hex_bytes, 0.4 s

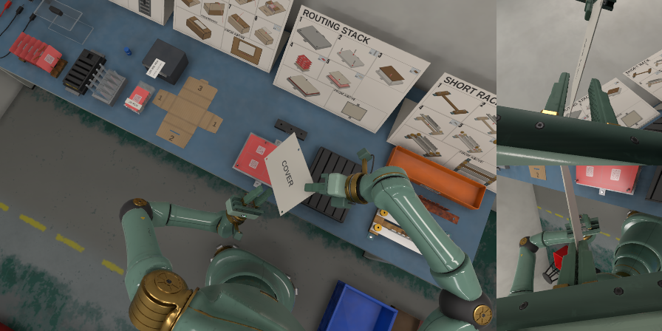R 163 794 105, -62 78 11, 77 63 -11, 1. L 50 928 113, 60 -67 45, 78 62 -12, 28. Base. Camera 1101, 0 98 20, 100 0 0

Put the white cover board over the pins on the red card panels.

800800800800800800FF07FB8248CA7ED830801BFD800800800
